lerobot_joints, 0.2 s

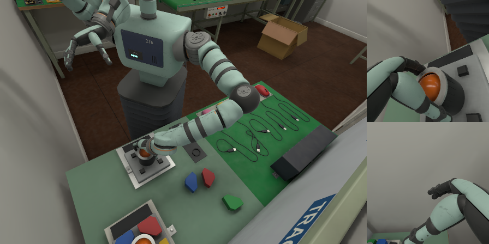R joints 140 45 -90 131 109 -111 -134, 380 3 460, 68 51 -53, 60 -80 0, 81, tips 13 -10 103, 18 89 104, 3 90 105. L joints 75 63 -94 104 135 -46 -53, 399 150 85, 0 0 -100, 14 99 0, 79, tips 13 8 104, 18 -83 105, 4 -86 105. Torso joints 357. Base. Camera 699 348 742, -62 -12 -78, -31 95 9
{"right_j1.pos": 140.1, "right_j2.pos": 45.2, "right_j3.pos": -90.2, "right_j4.pos": 130.9, "right_j5.pos": 109.3, "right_j6.pos": -111.3, "right_j7.pos": -134.0, "right_grip.pos": 100, "right_thumb_x.pos": 12.6, "right_thumb_y.pos": -10.3, "right_thumb_z.pos": 103.3, "right_index_x.pos": 17.8, "right_index_y.pos": 89.0, "right_index_z.pos": 104.3, "right_middle_x.pos": 3.4, "right_middle_y.pos": 89.6, "right_middle_z.pos": 105.3, "left_j1.pos": 75.4, "left_j2.pos": 63.1, "left_j3.pos": -94.0, "left_j4.pos": 103.8, "left_j5.pos": 134.6, "left_j6.pos": -46.2, "left_j7.pos": -53.4, "left_grip.pos": 98, "left_thumb_x.pos": 12.9, "left_thumb_y.pos": 7.5, "left_thumb_z.pos": 104.1, "left_index_x.pos": 17.9, "left_index_y.pos": -82.7, "left_index_z.pos": 104.6, "left_middle_x.pos": 3.7, "left_middle_y.pos": -86.2, "left_middle_z.pos": 105.1, "t1.pos": 356.6, "forward.pos": 0.0, "left.pos": 0.0, "turn_left.pos": 0.0}

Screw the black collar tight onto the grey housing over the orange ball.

{"right_j1.pos": 140.1, "right_j2.pos": 45.1, "right_j3.pos": -90.2, "right_j4.pos": 130.9, "right_j5.pos": 109.3, "right_j6.pos": -111.3, "right_j7.pos": -134.0, "right_grip.pos": 100, "right_thumb_x.pos": 12.6, "right_thumb_y.pos": -10.3, "right_thumb_z.pos": 103.3, "right_index_x.pos": 17.8, "right_index_y.pos": 89.0, "right_index_z.pos": 104.3, "right_middle_x.pos": 3.4, "right_middle_y.pos": 89.6, "right_middle_z.pos": 105.3, "left_j1.pos": 75.1, "left_j2.pos": 63.0, "left_j3.pos": -93.6, "left_j4.pos": 103.3, "left_j5.pos": 135.2, "left_j6.pos": -47.0, "left_j7.pos": -54.3, "left_grip.pos": 91, "left_thumb_x.pos": 12.9, "left_thumb_y.pos": 2.2, "left_thumb_z.pos": 104.5, "left_index_x.pos": 17.9, "left_index_y.pos": -83.6, "left_index_z.pos": 105.7, "left_middle_x.pos": 3.7, "left_middle_y.pos": -81.3, "left_middle_z.pos": 105.1, "t1.pos": 356.6, "forward.pos": 0.1, "left.pos": 0.1, "turn_left.pos": 0.0}
